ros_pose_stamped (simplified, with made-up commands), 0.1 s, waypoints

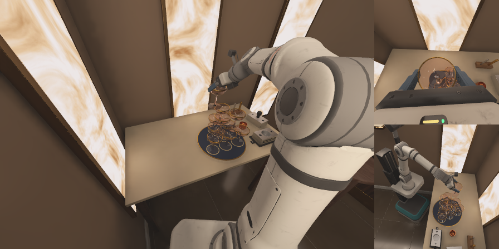R 646 25 384, 60 38 -71, 53 -85 -1, 87. Base. Head 3 40. Camera 9 154 662, 77 3 -64, 4 -100 0
pose: {position: {x: 0.6457, y: 0.0253, z: 0.3838}, orientation: {x: -0.889, y: -0.252, z: -0.366, w: 0.109}}
gripper: {position: 0.0872}
base: {forward: 0.0000, left: 0.0000, turn_left: 0.000}
head: {pan: 0.044, tilt: 0.694}

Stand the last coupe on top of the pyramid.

pose: {position: {x: 0.6402, y: -0.0388, z: 0.3933}, orientation: {x: -0.894, y: -0.237, z: -0.368, w: 0.101}}
gripper: {position: 0.0840}
base: {forward: -0.0003, left: 0.0000, turn_left: 0.000}
head: {pan: 0.043, tilt: 0.690}
